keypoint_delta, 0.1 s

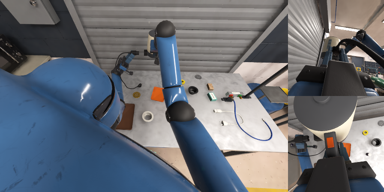R 79 362 569, -1 80 60, 100 1 0, 24. L -78 403 632, 65 -76 1, 2 1 -100, 26. Base. Head 43 54. Camera 1609, 0 81 58, 100 0 0

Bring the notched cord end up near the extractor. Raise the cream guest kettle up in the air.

R500500498525497503476497503 L518499499500499527500499475 B500500500 E499500
